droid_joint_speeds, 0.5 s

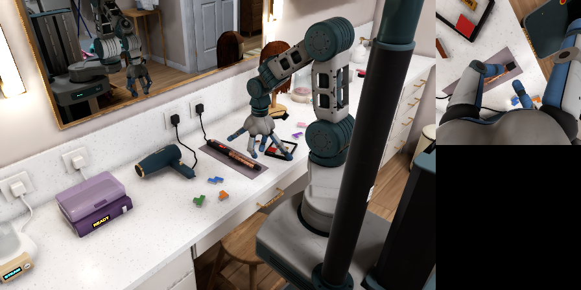R joints 54 -55 3 135 0 42 -103, 428 -126 92, 0 0 -100, -25 97 -1, 30, tips 0 -24 158, 124 0 138, 0 25 157, -124 0 138. Torso joints 571. Base. Camera -237 628 774, 64 -54 -54, -66 -75 -4

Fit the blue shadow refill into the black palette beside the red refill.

[-0.40, -0.19, 0.22, -0.15, 0.00, -0.07, 0.75, 0.81, 0.000, 0.000, 0.000, 0.000, 0.000, 0.000, 0.000, 0.000, 0.000, 0.000, 0.000, 0.000, -0.001, 0.000, 0.000, 0.000]
